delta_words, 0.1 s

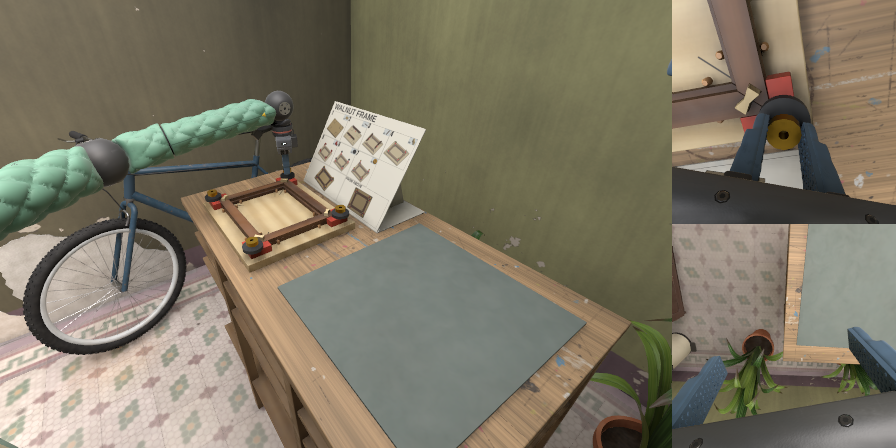R 319 37 247, 0 100 0, -77 0 64, 110. L -182 443 1043, 0 100 0, -19 0 98, 28. Base. Camera 519, -1 54 84, 100 3 0

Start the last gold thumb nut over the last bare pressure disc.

R right 0 L right 0 cw 8 close 9 B500500500
